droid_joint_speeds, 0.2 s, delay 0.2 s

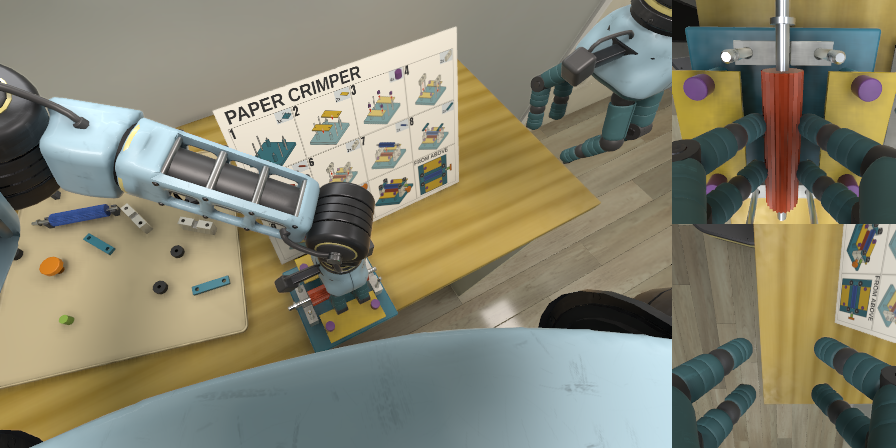R joints 101 91 -76 131 106 -109 28, 323 -343 305, 0 0 -100, 97 24 0, 40, tips 19 -28 131, 19 28 131, -19 28 131, -19 -28 132. L joints 91 2 -112 113 -98 70 125, 266 -55 73, 0 0 -100, 98 22 0, 19, tips 19 16 131, 19 -19 131, -19 -19 131, -19 16 131. Torso joints 762. Base. Head -13 63. Camera 114 -16 602, 44 -10 -89, -22 -98 0

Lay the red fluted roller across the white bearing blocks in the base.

[0.00, 0.00, 0.00, 0.00, 0.00, 0.00, 0.00, 0.65, 0.000, 0.000, 0.000, 0.000, 0.000, 0.000, 0.000, 0.000, 0.000, 0.000, 0.000, 0.000, -0.07, -0.02, -0.08, -0.06, -0.08, -0.07, -0.01, 0.97, 0.000, 0.000, 0.000, 0.000, 0.000, 0.000, 0.000, 0.000, 0.000, 0.000, 0.000, 0.000, 0.000, 0.000, 0.000, 0.00, 0.00, 0.00]
